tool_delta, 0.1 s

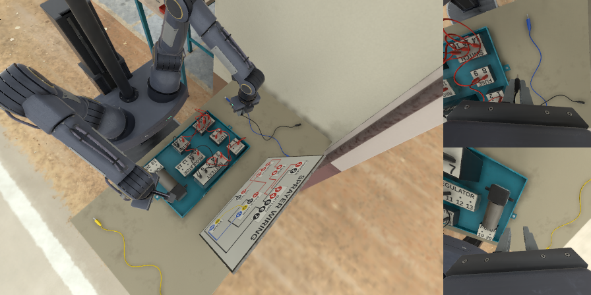R -206 787 131, -7 100 2, -22 0 -98, 26. L 128 812 498, -3 100 7, 91 0 42, 10. Base. Camera 946, 5 93 38, 100 -5 0

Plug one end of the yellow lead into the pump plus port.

R474525515502483511500 L466473484500482496490 B500500500
